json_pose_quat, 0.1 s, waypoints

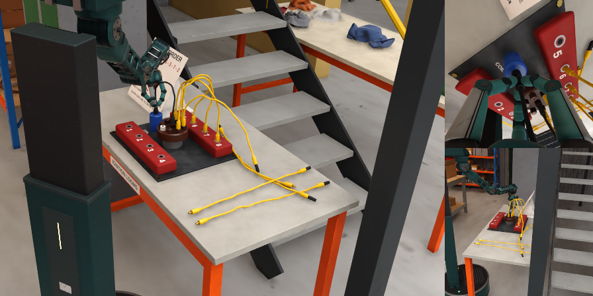R 584 118 987, -1 -22 -98, -3 -97 22, 9, tips 0 -12 151, 11 7 151, -12 7 151. Base. Camera -1161 -924 1952, 80 34 -50, 42 -91 6
{"arm": {"position": [0.584, 0.118, 0.987], "rotation": [0.111, 0.994, -0.014, -0.006], "gripper": 0.009, "thumb": [0.000, -0.012, 0.151], "index": [0.011, 0.007, 0.151], "middle": [-0.012, 0.007, 0.151]}, "base": [0.000, 0.000, 0.000]}

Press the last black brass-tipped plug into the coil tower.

{"arm": {"position": [0.584, 0.118, 0.974], "rotation": [0.111, 0.994, -0.013, -0.008], "gripper": 0.018, "thumb": [0.000, 0.012, 0.136], "index": [-0.021, -0.009, 0.125], "middle": [0.017, -0.006, 0.131]}, "base": [0.001, 0.000, 0.001]}
